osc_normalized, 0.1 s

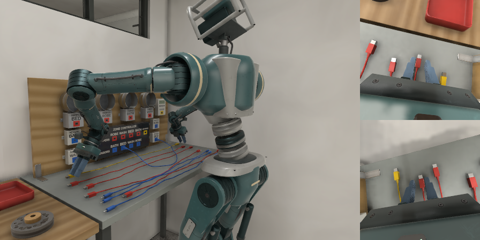R 560 -329 850, 10 -56 -82, -98 -18 0, 25. L 420 439 849, -10 57 -82, 98 17 0, 25. Base. Camera -494 762 1188, 70 -70 -13, -71 -71 2

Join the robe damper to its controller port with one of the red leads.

[0.002, 0.008, -0.037, 0.000, 0.000, 0.000, 0.55, 0.000, 0.000, -0.031, 0.000, 0.000, 0.014, 0.55, 0.000, 0.000, 0.000]
